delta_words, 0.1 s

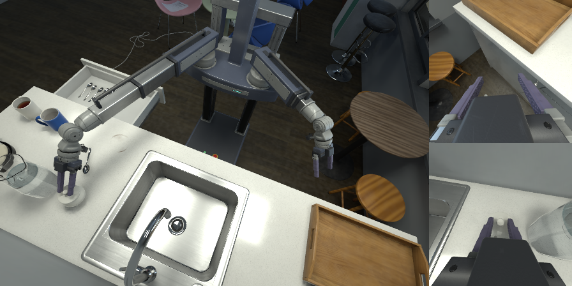R -502 806 215, -20 70 -69, -96 0 28, 32. L 603 823 349, 31 76 -56, -88 0 -48, 80. Camera 1043, 9 86 49, 100 -10 0

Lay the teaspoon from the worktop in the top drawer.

R right 2 up 2 away 5 tipnear 1 L right 0
